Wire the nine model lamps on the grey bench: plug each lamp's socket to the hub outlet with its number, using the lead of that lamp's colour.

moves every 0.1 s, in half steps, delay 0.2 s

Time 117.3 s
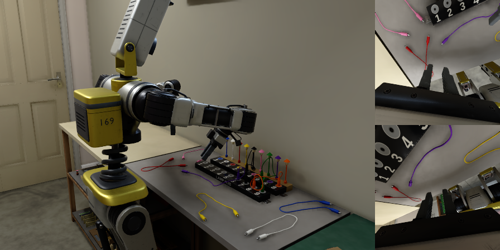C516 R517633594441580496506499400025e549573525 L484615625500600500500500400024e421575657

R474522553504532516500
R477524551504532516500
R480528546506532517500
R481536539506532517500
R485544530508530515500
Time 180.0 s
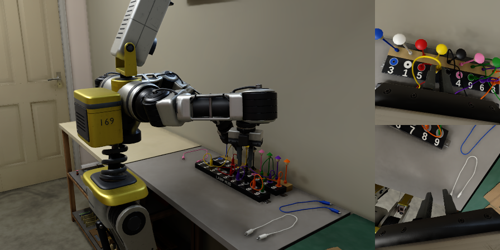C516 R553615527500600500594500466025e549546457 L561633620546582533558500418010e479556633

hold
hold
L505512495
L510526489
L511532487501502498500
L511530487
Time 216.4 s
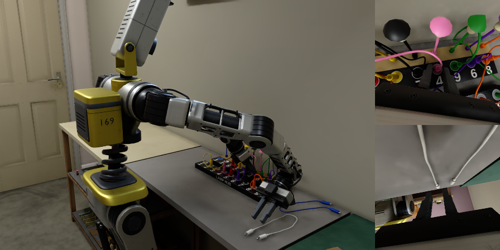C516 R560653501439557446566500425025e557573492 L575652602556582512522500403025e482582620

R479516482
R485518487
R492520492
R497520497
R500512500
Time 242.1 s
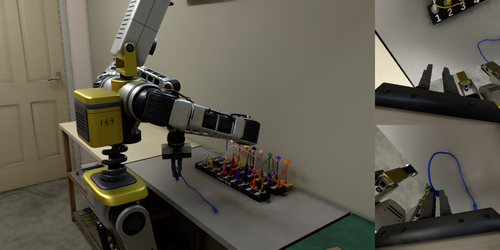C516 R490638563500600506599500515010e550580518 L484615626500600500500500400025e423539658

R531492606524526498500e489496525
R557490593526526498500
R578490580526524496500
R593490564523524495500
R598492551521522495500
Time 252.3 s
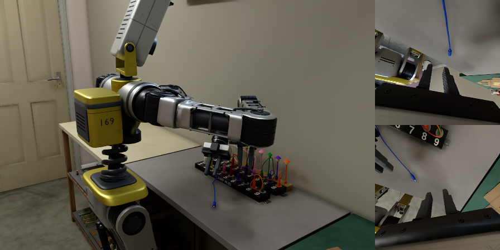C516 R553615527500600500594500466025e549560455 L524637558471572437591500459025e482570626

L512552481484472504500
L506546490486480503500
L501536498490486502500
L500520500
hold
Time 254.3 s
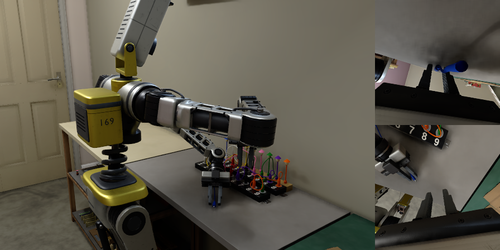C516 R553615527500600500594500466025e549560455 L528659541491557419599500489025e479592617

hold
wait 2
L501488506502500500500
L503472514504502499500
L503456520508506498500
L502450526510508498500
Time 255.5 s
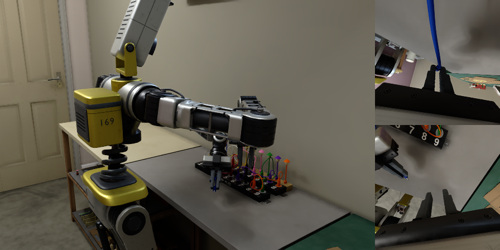C516 R553615527500600500594500466025e549560455 L529645549487565426598500482011e481578625

L508462568525520492500
L509470574524522490500
L510478576524522490500
L510486576526522490500
L511492573526522488500e500460502
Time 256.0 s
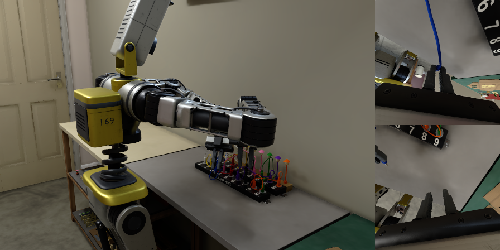C516 R553615527500600500594500466025e549560455 L530633566480580444594499465011e482562629

L511496573525522486500e497464505
L509496574523522484500e492468510
L509496574523522484500
L512496575523522482500
L511496573523522482500
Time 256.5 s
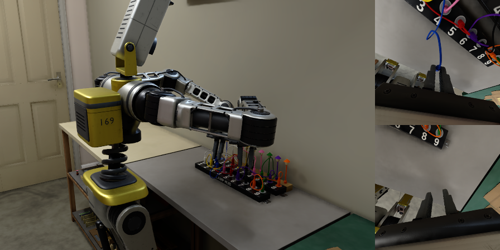C516 R553615527500600500594500466025e549560455 L532631587481593469584499446011e481552630

L509498574520520481500
L509496574520522481500
L510496576520522481500e478472520
L512496575520520479500
L511496573517520477500
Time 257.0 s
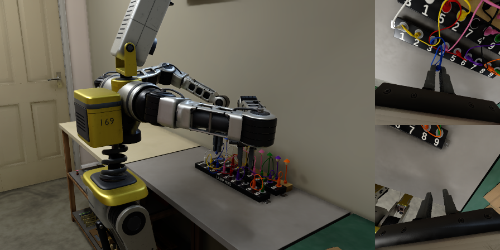C516 R553615527500600500594500466025e549560455 L534630608493600493571499429011e476546636

L511498573515522478500
L511498571515522476500
L510500570515522476500e459504534
L510504570515522476500e453518538
L511512565513522474500e455524535
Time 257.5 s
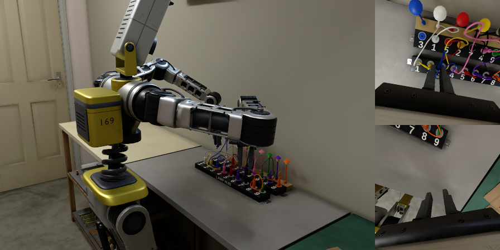C516 R553615527500600500594500466025e549560455 L537629628515599509554499416011e467542643

L512520559511522475500e454536533
L510530551511520475500e459540528
L510538543509518475500e470536519
L509542529506514480500e482532510
L506546515505512485500e493530506
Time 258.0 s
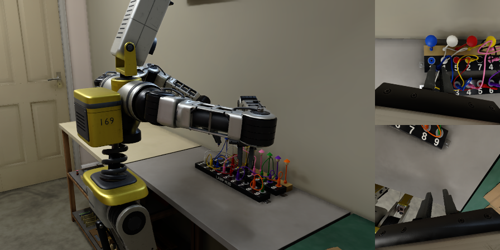C516 R553615527500600500594500466025e549559455 L539633646539591515536500407011e455550651

L505542505503510487500
L505538503502508489500
L502534501503506493500
L502526500501504496500
L502514500501502496500
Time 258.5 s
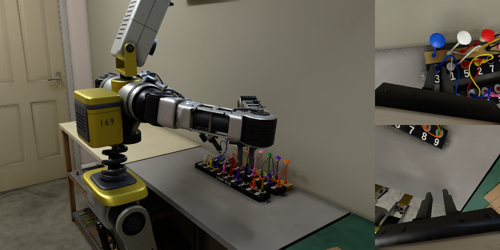C516 R553615527500600500594500466025e549560455 L541645650554583513525500403011e453558653

hold
hold
hold
L500504500
L498508500
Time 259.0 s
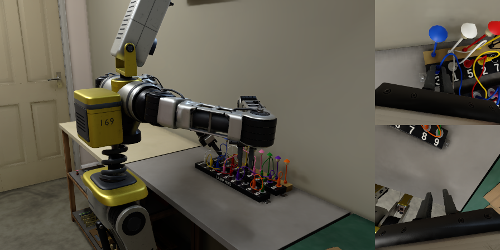C516 R553615527500600500594500466025e549560455 L541648650557581513523500403011e452562653

L498510500
L498510500
L500512500499500502500
L498514500
L496518499
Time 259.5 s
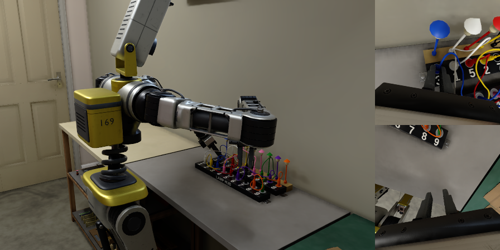C516 R553615527500600500594500466025e549560455 L541650650557581513523500403011e452563653

L493520497
L491522498499500504500
L491526498499500506500
L489532496
L487538497498500509500
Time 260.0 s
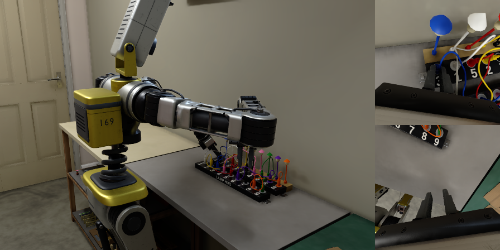C516 R553615527500600500594500466025e549560455 L541652650557581513523500403011e453565652

L485546497
L485552497
hold
hold
L489538498
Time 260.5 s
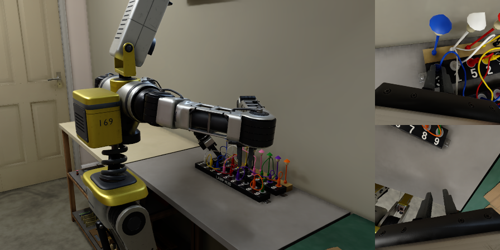C516 R553615526500600500594500466025e549560455 L541652650557581513522500403011e453566652

L494522499497500507500
L498510499499500504500e505492497
L500498500500500502500
L500496500
L500496500500500500514
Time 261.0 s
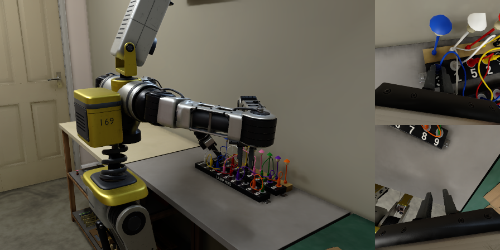C516 R553615527500600500594500466025e549560455 L541652650556582513522500403011e453565652

hold
hold
hold
hold
hold
L496484499
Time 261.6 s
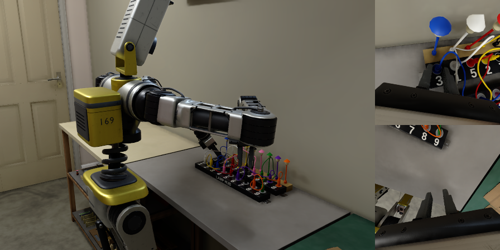C516 R553615527500600500594500466025e549559455 L541652650556582513522500403025e453564652

L489468496
L483454496
L476448495
L471444492499500502500e469458516
L464444488499500506500e470456511
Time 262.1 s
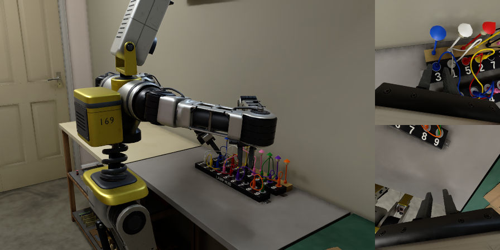C516 R553615527500600500594500466025e549559455 L538644649557581513522500403025e449560654

L456448479498500511500e467456510
L449450475497500513500
L442456472497500515500e457478510
L439456469496500517500e457484508
L434458464496500519500e462474505
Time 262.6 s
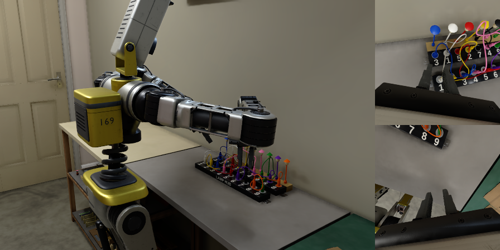C516 R553615527500600500594500466025e549560455 L527629644550586512522500403025e440549657

L432458463497500521525
L432460463495500522500
L432462463495500522540
L441466469496500517530
L455474476497500513500
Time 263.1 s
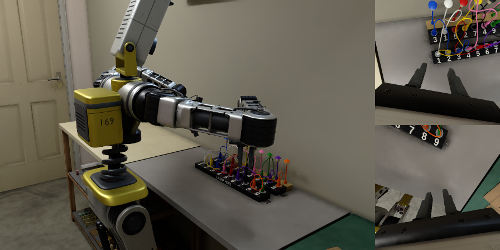C516 R553615527500600500594500466025e549560455 L508617633533594508522500403065e429543658

L476488487498500509500
L493498496
L500500500
hold
hold
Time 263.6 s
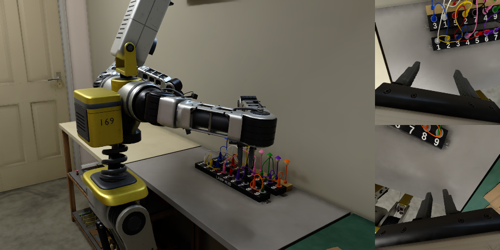C516 R553615527500600500594500466025e549560455 L500613629525597506522500403080e425540658

hold
hold
hold
hold
hold
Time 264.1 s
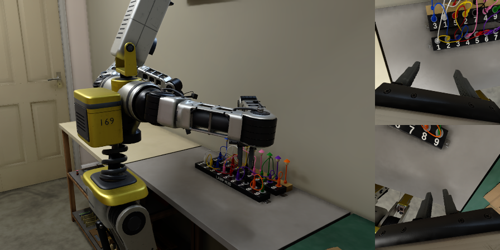C516 R553615527500600500594500466025e549560455 L500613629525597506522500403080e425540658

hold
hold
hold
hold
hold
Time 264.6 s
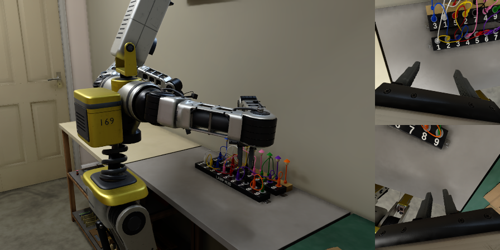C516 R553615527500600500594500466025e549560455 L500613629525597506522500403080e425540658

done
